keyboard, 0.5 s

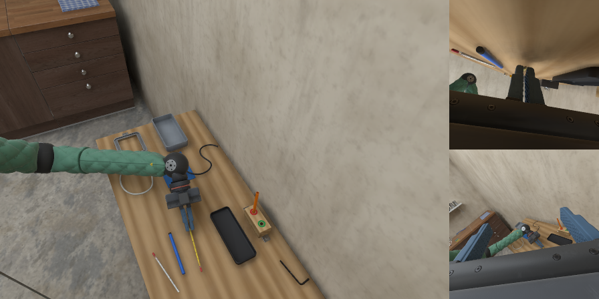R -45 403 62, 17 7 98, 94 28 -18, 110. L -83 929 500, 25 57 -78, 95 0 31, 5. Camera 956, 3 74 67, 100 -3 0

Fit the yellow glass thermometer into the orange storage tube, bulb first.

L> d24 r76 w5 i12 e11 l8
